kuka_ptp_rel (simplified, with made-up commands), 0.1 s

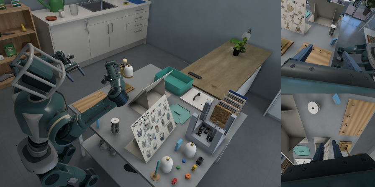R joints 125 23 -109 89 113 -77 42, 502 -63 345, 21 8 -97, -34 94 0, 27. L joints 67 85 -59 111 -43 67 -60, 400 253 309, 14 -81 -57, -99 -17 0, 99. Torso joints 367. Base. Camera -198 -898 1193, 59 50 -63, 69 -72 8

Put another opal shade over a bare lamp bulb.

SET_base({forward 1.4, left -18.4, turn_left -0.04})
